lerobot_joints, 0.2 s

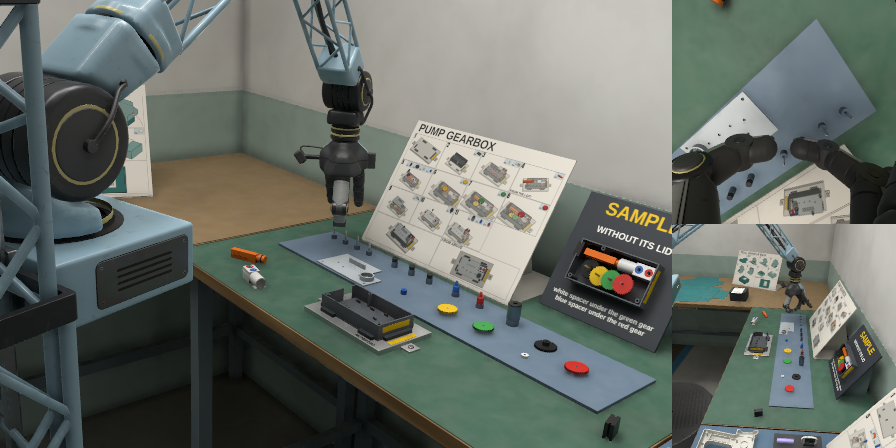R joints -1 49 7 90 -9 41 -18, 799 76 77, 1 -1 -100, 87 50 0, 12, tips 0 -19 158, 30 124 157, 0 17 160, -30 122 159. Torso joints 538. Camera -465 -759 579, 79 53 -32, 57 -82 5
{"j1.pos": -1.2, "j2.pos": 49.3, "j3.pos": 7.1, "j4.pos": 89.8, "j5.pos": -8.9, "j6.pos": 41.1, "j7.pos": -17.6, "grip.pos": 8, "thumb_x.pos": 0.0, "thumb_y.pos": -19.2, "thumb_z.pos": 158.2, "index_x.pos": 30.3, "index_y.pos": 124.3, "index_z.pos": 157.2, "middle_x.pos": 0.0, "middle_y.pos": 16.5, "middle_z.pos": 160.3, "ring_x.pos": -30.3, "ring_y.pos": 122.0, "ring_z.pos": 159.4, "t1.pos": 538.4}

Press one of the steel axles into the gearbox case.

{"j1.pos": -1.5, "j2.pos": 51.3, "j3.pos": 8.4, "j4.pos": 86.0, "j5.pos": -9.5, "j6.pos": 43.1, "j7.pos": -20.0, "grip.pos": 8, "thumb_x.pos": 0.0, "thumb_y.pos": -19.1, "thumb_z.pos": 158.2, "index_x.pos": 30.3, "index_y.pos": 124.6, "index_z.pos": 156.9, "middle_x.pos": 0.0, "middle_y.pos": 17.0, "middle_z.pos": 160.6, "ring_x.pos": -30.3, "ring_y.pos": 125.5, "ring_z.pos": 156.1, "t1.pos": 538.4}
